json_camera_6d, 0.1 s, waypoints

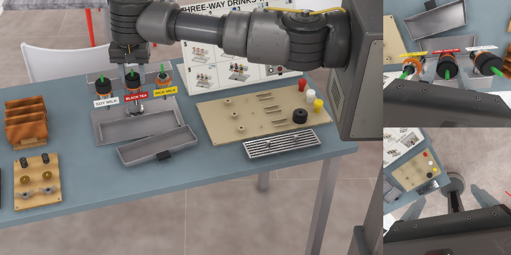R 495 -373 1410, 3 74 67, 100 -2 -2, 110. L -174 -144 1571, 3 74 67, -100 -2 7, 44. Base. Camera 1131, -3 -74 -67
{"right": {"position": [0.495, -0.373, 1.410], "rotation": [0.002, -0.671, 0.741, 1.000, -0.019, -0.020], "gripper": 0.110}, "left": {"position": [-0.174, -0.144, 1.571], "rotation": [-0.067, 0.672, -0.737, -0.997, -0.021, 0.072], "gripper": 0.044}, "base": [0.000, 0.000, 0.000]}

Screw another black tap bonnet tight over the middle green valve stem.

{"right": {"position": [0.494, -0.373, 1.410], "rotation": [0.002, -0.671, 0.741, 1.000, -0.020, -0.020], "gripper": 0.110}, "left": {"position": [-0.174, -0.143, 1.572], "rotation": [-0.482, 0.605, -0.634, -0.875, -0.305, 0.375], "gripper": 0.035}, "base": [0.001, 0.000, 0.000]}
